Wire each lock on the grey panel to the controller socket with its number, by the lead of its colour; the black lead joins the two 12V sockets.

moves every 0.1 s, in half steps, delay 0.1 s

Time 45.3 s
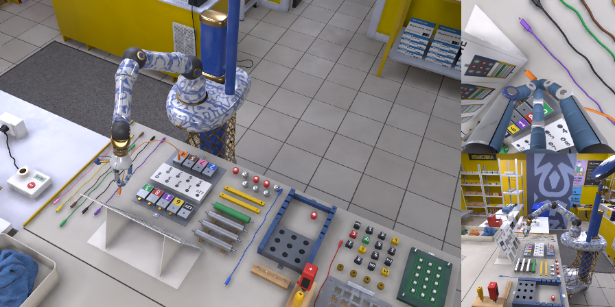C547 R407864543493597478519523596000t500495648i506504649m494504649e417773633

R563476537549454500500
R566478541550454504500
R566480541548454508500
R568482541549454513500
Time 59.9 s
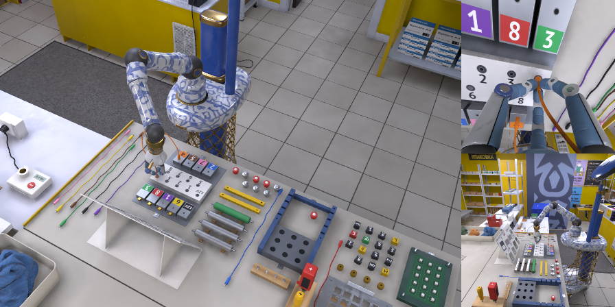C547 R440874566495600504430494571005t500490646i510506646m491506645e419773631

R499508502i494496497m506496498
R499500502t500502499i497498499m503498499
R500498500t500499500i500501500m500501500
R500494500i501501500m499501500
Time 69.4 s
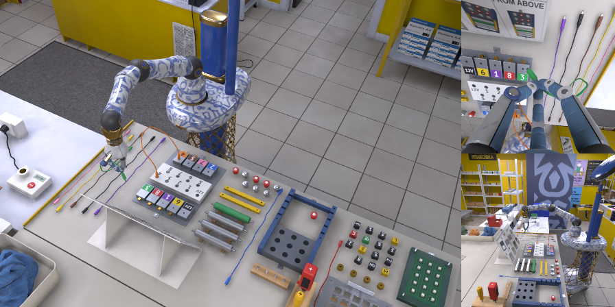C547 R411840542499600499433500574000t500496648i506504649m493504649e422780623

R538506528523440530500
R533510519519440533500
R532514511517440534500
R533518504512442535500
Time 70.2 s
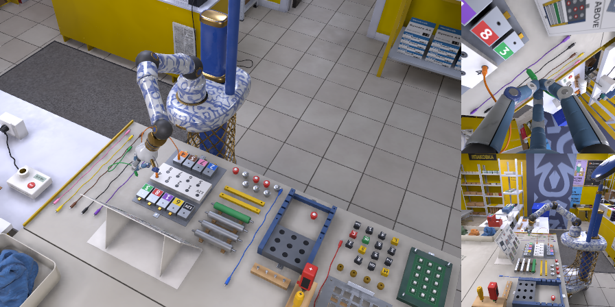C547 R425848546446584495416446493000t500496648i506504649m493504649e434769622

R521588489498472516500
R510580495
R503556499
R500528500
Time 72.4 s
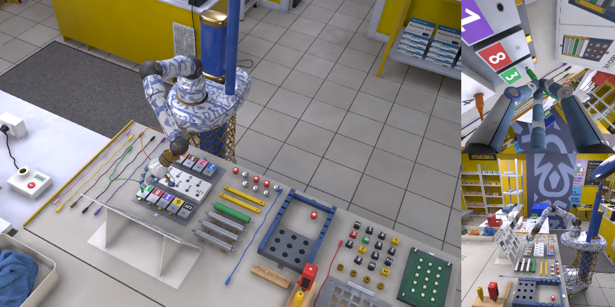C547 R430867543440579485424438480000t500496648i506504649m493504649e436777616

R500502500
hold
hold
R499500502
R499502502
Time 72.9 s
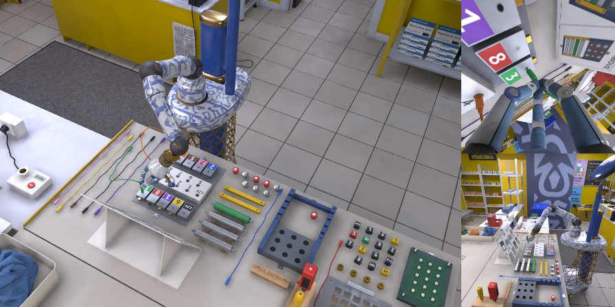C547 R430868543440579485424438480000t500496648i506504649m493504649e436777616

hold
R500502500
hold
R500502500
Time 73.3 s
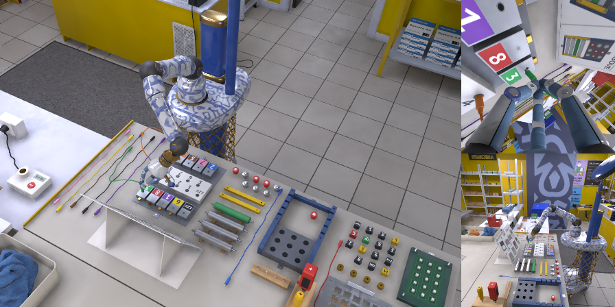C547 R430868543440579485424438480000t500496648i506505649m493504649e436777615

R500504500
Ri482488487
R500498500
hold
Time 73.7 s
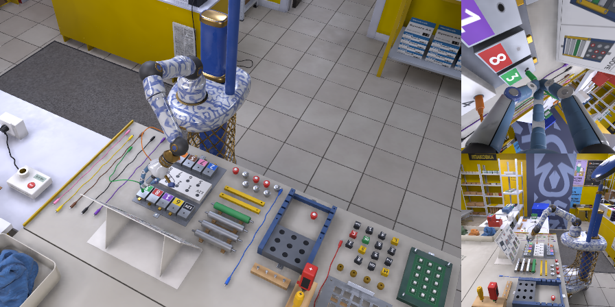C547 R430868543440578485424438480000t500496648i506505649m494505649e436777615

hold
hold
hold
Ri482488488
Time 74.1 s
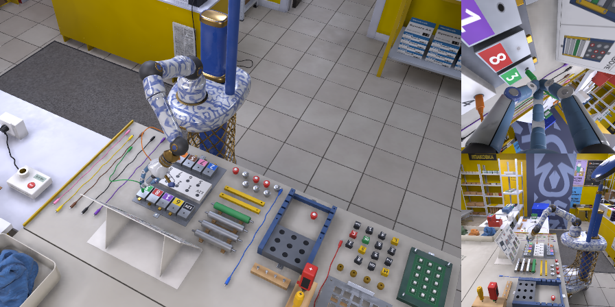C547 R430868543440579485424438480000t500496648i506505649m493504649e436777615

hold
R498500499
R498496499498500499500
R499492497
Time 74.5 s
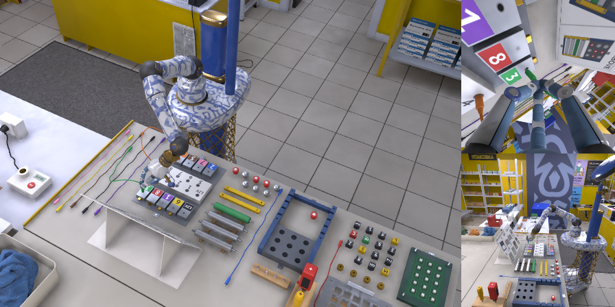C547 R430867543440579485424438481000t500496648i506505649m493504649e436777616

R501490498
hold
hold
hold
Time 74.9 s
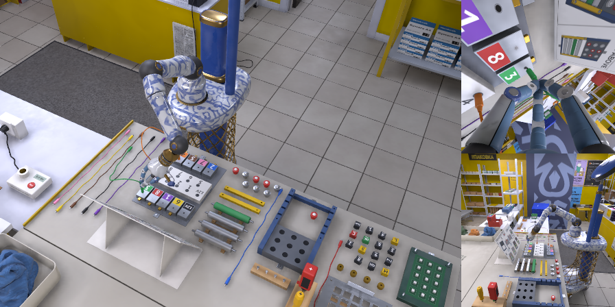C547 R430866543440579485424438481000t500496648i506505649m493504649e436776616

hold
R499500504
R499502504
R499502504
R499502502
hold
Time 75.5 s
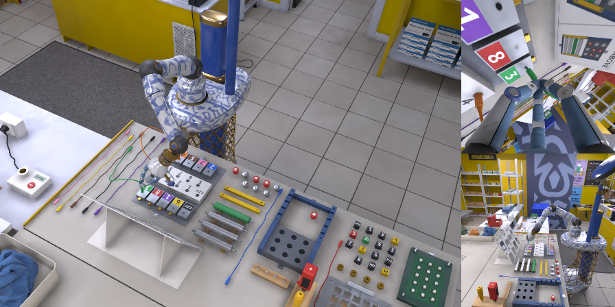C547 R430867543440579485424438481000t500496648i506505649m493504649e436776616

hold
R500502500
hold
hold
R497500501
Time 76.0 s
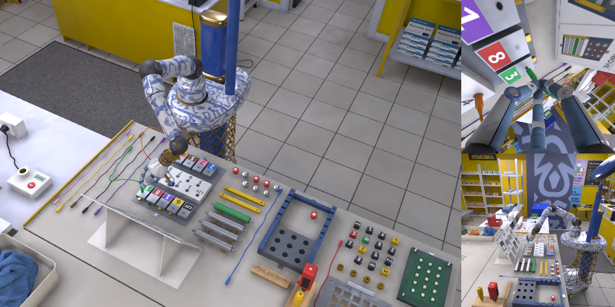C547 R430867543440579485424438481000t500496648i506505649m493504649e436776616

R497502501
hold
hold
R500502500
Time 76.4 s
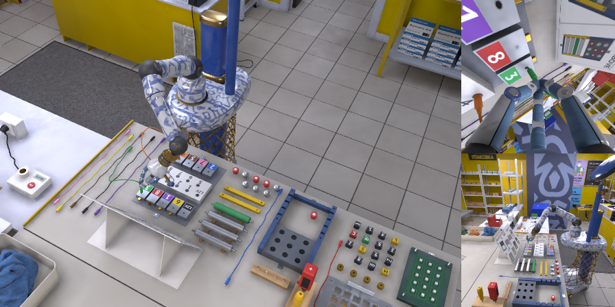C547 R429867543440579485424438481000t500496648i506505649m493504649e435776616

hold
R500502500
R500500500
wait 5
R500498500
R502496501503500499500
R502494501
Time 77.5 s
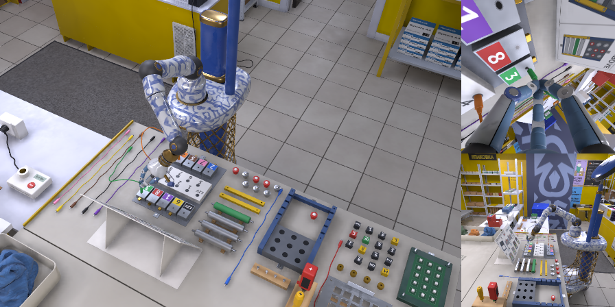C547 R429867543440579485424438481000t500496648i506505649m493504649e436776616

R503490499
hold
hold
hold
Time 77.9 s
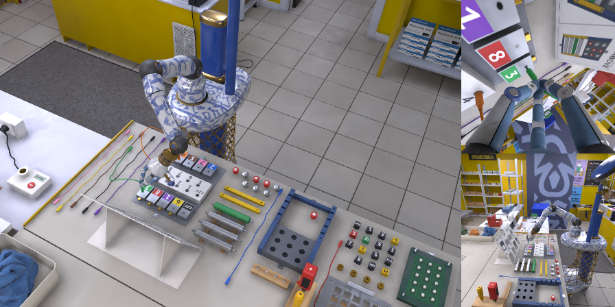C547 R430866543440579486424439480000t500496648i506505649m493504649e436776616

hold
hold
R499502502
R499504502
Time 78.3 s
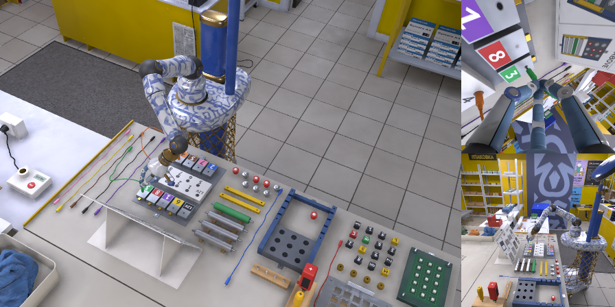C547 R430866543440579485423439480000t500496648i506505649m493504649e436776616

hold
R500502500
R500502500
hold
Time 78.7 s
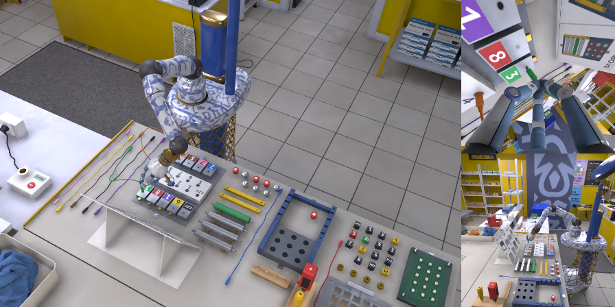C547 R430867543440579486423439480000t500496648i506505649m493504649e436776616

hold
R499502502
hold
hold
R500500500
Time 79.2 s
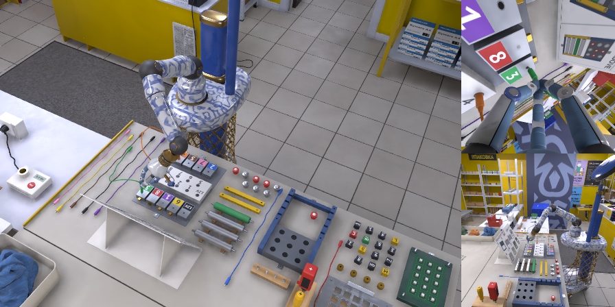C547 R430867543440579485423439480000t500496648i506505649m493504649e436776616

R500502500
hold
hold
R500502500
R500504500
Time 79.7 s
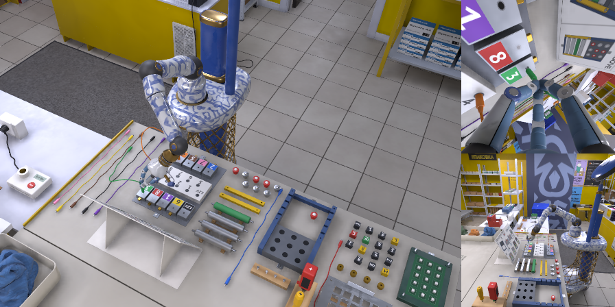C547 R430868543440579485424439480000t500496648i505505649m493504649e436777616

hold
R500498500
hold
hold
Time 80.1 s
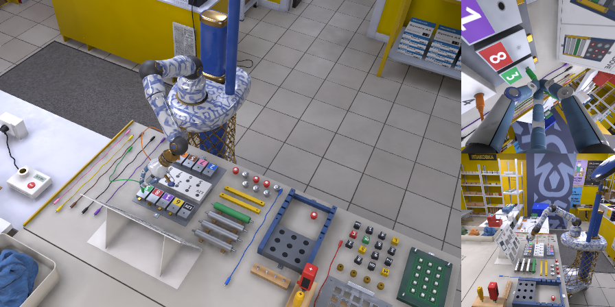C547 R430868543440579485424439480000t500496648i505505649m493504649e436777616

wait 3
R497500501
R497500501497500501500
R500496500
R503492499
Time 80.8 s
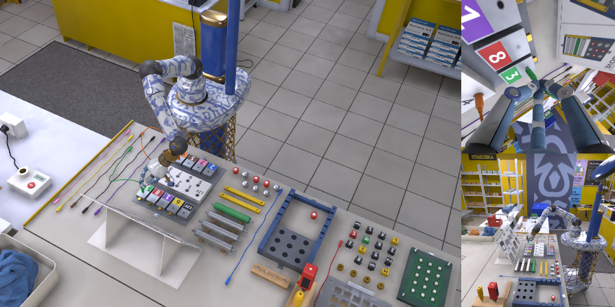C547 R430868544440579485424438481000t500496648i505505649m493504649e436776616

hold
hold
hold
hold
hold
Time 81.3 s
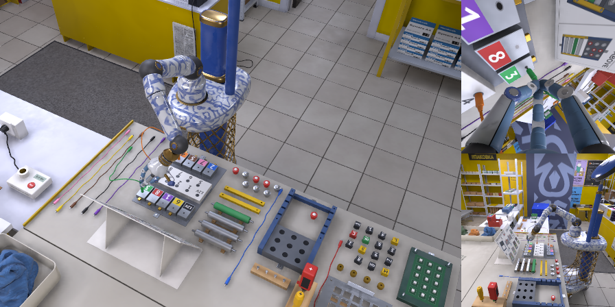C547 R430867543440579485424438481000t500496648i506505649m493504649e436776616

R501500498
hold
R500500500
hold
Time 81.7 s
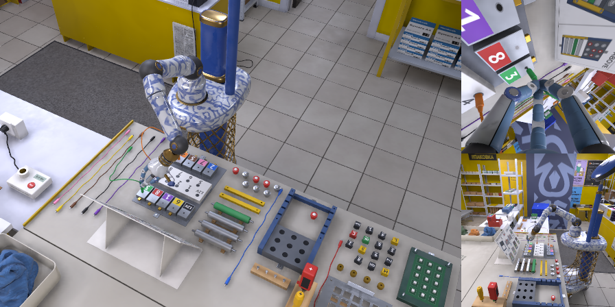C547 R430867543440579485424438481000t500496648i506505649m493504649e436776616

hold
R500502500
hold
hold
R497500501
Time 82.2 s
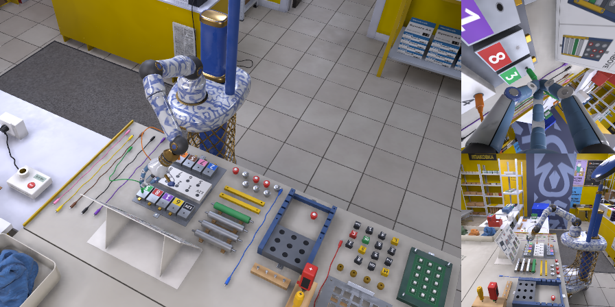C547 R430867543440579485424438481000t500496648i506505649m493504649e436776616

hold
R500502500
R500502500
hold
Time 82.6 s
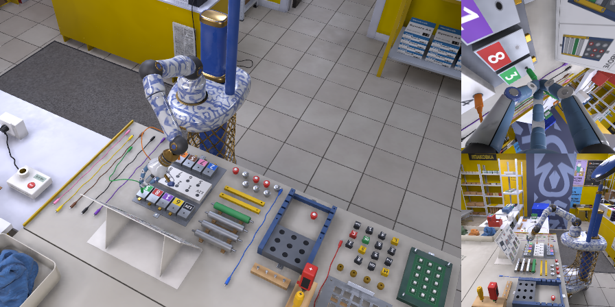C547 R430867543440579485424438481000t500496648i506505649m493504649e436776616

hold
R500502500
hold
R500502500
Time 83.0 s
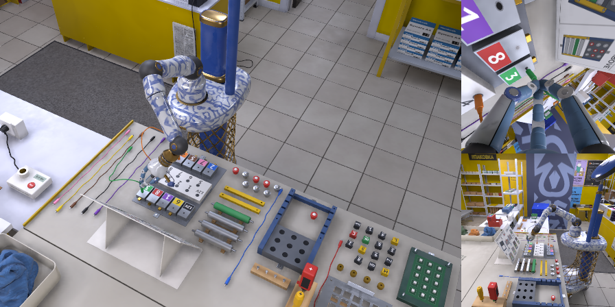C547 R430868543440579485424438481000t500496648i506505649m493504649e436776616

R500504500
hold
R500498500
hold
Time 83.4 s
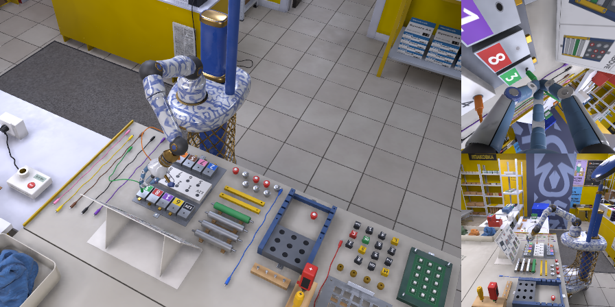C547 R430868543440578485424438481000t500497648i505505649m493505649e436777616

hold
hold
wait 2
R502498501
R502496501503502499500
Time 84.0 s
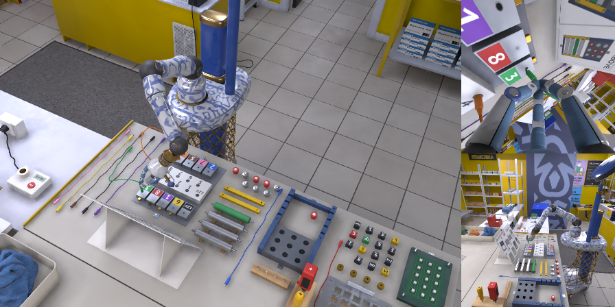C547 R430868543440579485424438481000t500496648i505505649m493504649e436776616

R503492499
R503490499500500500500
hold
hold
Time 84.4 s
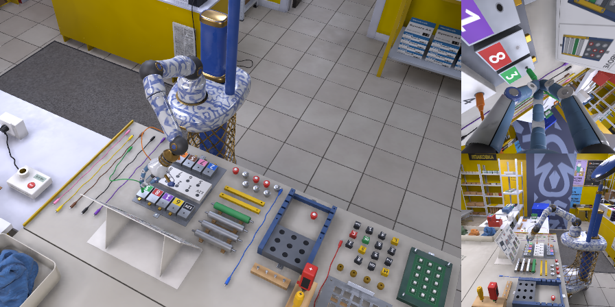C547 R430866543440579485424438481000t500496648i506505649m493504649e436776616

hold
hold
R500502500
R497504501
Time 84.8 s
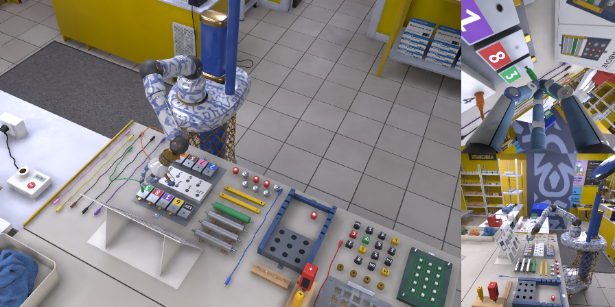C547 R430866543440579485424438481000t500496648i506505649m493504649e436776616

hold
hold
R500502500
hold
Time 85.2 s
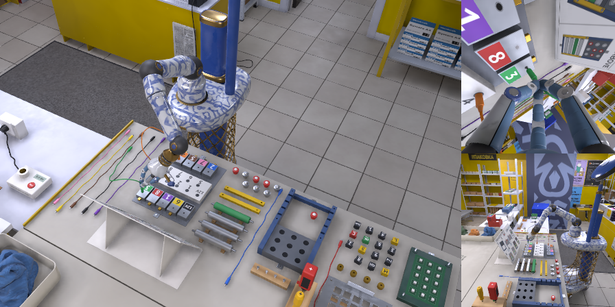C547 R430867543440579485424438481000t500496648i506505649m493504649e436776616

hold
R499500502
hold
R498502499
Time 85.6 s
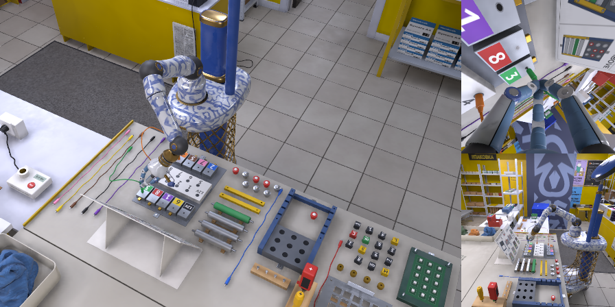C547 R430867543440579485424438481000t500496648i506505649m493504649e436776616

hold
R500502500
hold
R499502502
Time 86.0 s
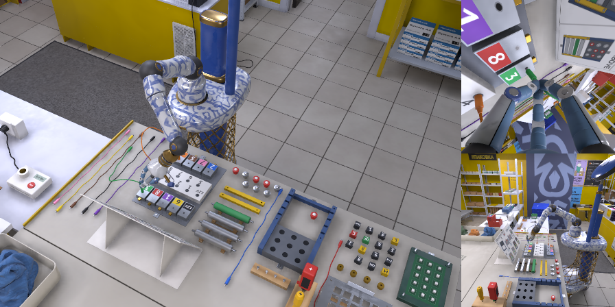C547 R430868543440579485424438481000t500496648i505505649m493504649e436777616

hold
R500502500
R500504500
R500504500
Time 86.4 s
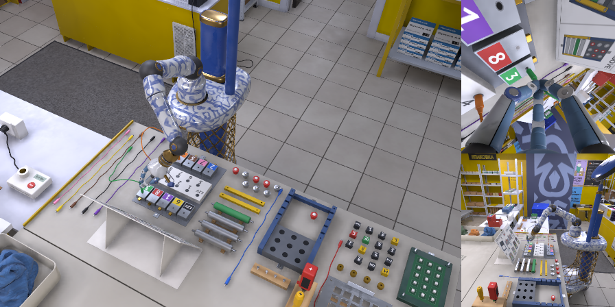C547 R430868543440579485424438481000t500496648i505505649m493504649e436777616

R500500500
hold
hold
hold
hold
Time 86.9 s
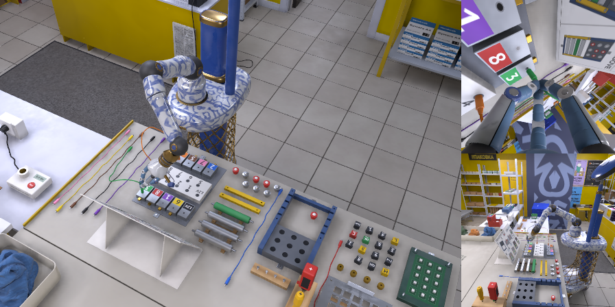C547 R430868543440579485424438481000t500496648i505505649m493504649e436777616

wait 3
R497502501
R497506501
R498510499
R500514500
R502516501
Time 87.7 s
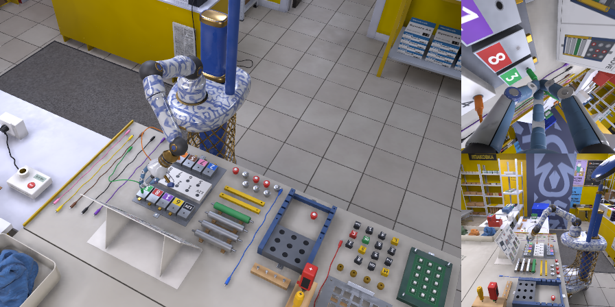C547 R429869543440579485424438481000t500497648i505506649m493505649e436777615

hold
hold
hold
hold
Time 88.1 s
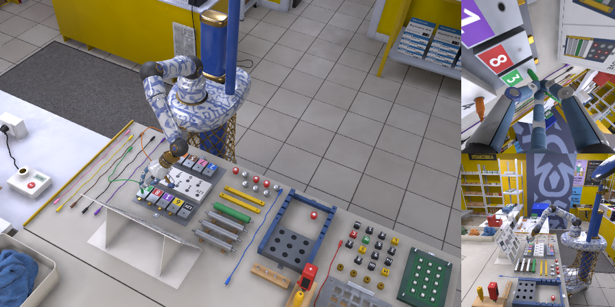C547 R430869543440578485424438481000t500497648i505507649m494506649e436778615

R498510499t500515491i481486486m519487486
R498512499t500516490i480485485m520486485
R500514500m521486485
R500514500
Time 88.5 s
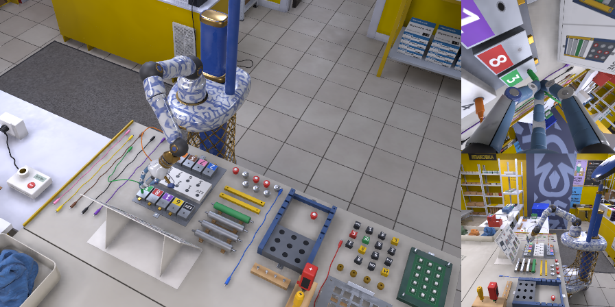C547 R430870543440578485424438481000t500498647i505507649m494506649e436778615

hold
hold
hold
hold
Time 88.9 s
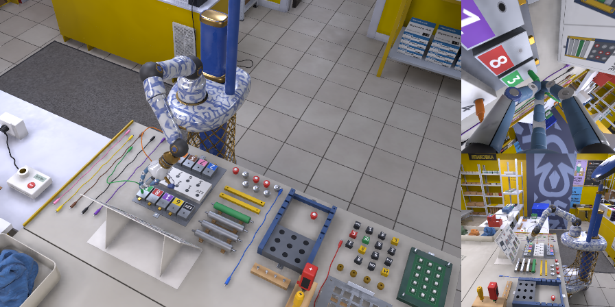C547 R430870543440578485424438481000t500498647i504508649m494507649e436778615

hold
hold
hold
R500504500i480484485
R500500500t500511493i484487488m517487488
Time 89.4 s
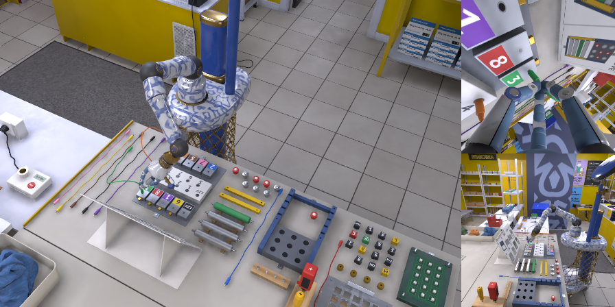C547 R430870543440578485424438481000t500498647i504508649m493507649e436778615

R494498498503500493500t500501497i494493494m507493494
R490496498503500486500t500492499i503498497m499498497
R488498497506500479500t500492500i505499499m497500498
R490500498506500472500t500494500i505499499m497501498
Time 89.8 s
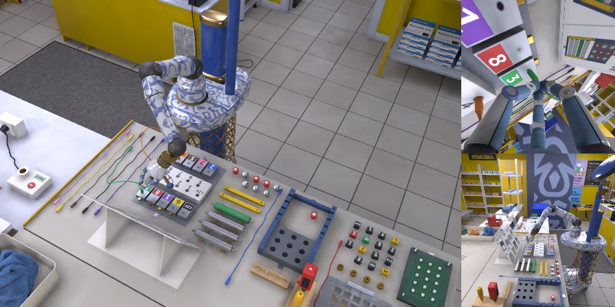C547 R428869543445582487420443480001t500493646i507507647m492504647e433778617

R494500498507500471500i505499499
R494502500507500471500i504499500
R494504500507500471500i501500501m499501501
R494506500508500469500i499500501m500500501
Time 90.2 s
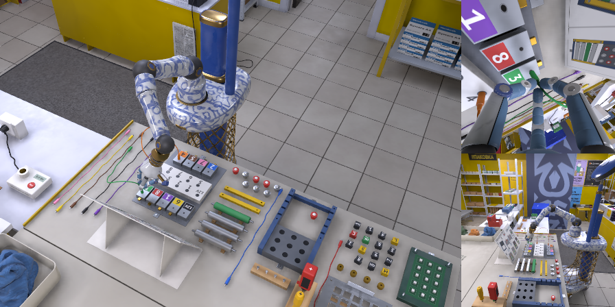C547 R428870543462592491411461478008t500488647i512505646m490506646e426780620

R494506498508500469500
R494508498506500468500
R494508500505500470500
R494510500506500472500
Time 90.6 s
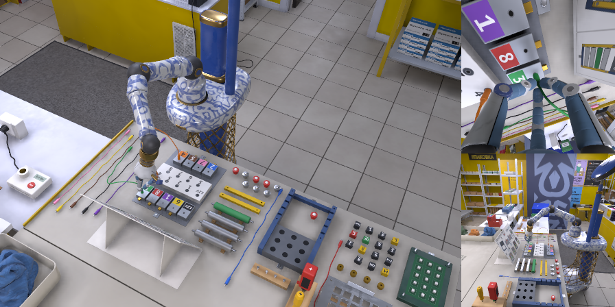C547 R427871543481598496405481476008t500488647i511505647m489506647e421784621

R496506499505500483500
hold
Ri499501500m501500500
hold
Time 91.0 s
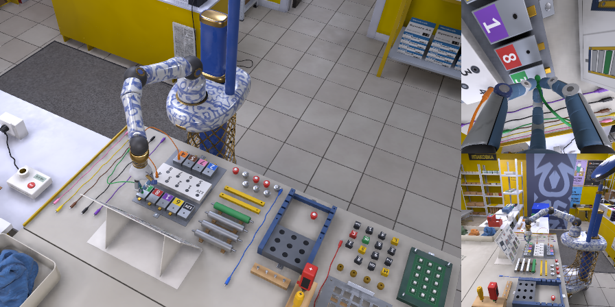C547 R426872543494600499403494476008t500488647i511505647m489506647e418789622

Rt500503500
R504502501t500505500i499500500
R506502502t500505500
R504504501t500501500i498499499m502499499
R502508501t500504497i491494495m509494495
